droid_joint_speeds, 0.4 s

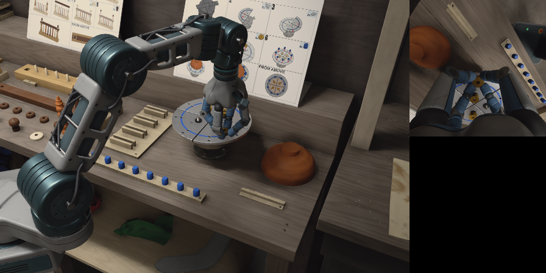R joints 38 -63 30 71 0 78 -117, 603 87 152, 1 0 -100, -78 62 -1, 20, tips 0 -18 156, 19 0 157, 0 20 157, -19 0 157. Torso joints 573. Base. Camera 306 -744 786, 22 77 -60, 96 -28 0

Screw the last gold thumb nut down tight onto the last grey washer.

[-0.01, -0.40, -0.03, -0.05, -0.05, -0.09, -1.21, 0.97, 0.000, 0.000, 0.000, 0.000, 0.000, 0.000, 0.000, 0.000, 0.000, 0.000, 0.000, 0.000, 0.002, 0.000, 0.000, 0.000]
